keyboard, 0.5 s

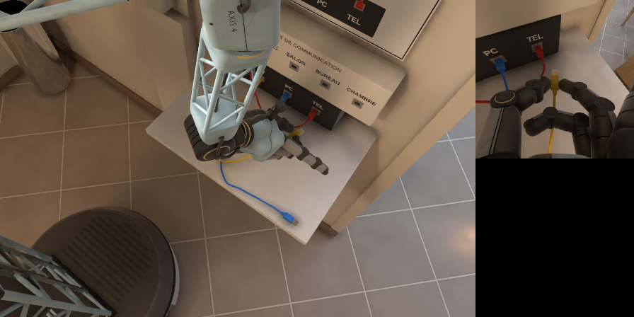R 147 816 451, 68 63 36, 45 2 -89, 11, tips 0 -18 176, 30 125 156, 0 16 176, -30 -26 120. Camera 1780, 2 91 42, 100 -2 0

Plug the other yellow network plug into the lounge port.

> d34 r5 w36 q19 x11
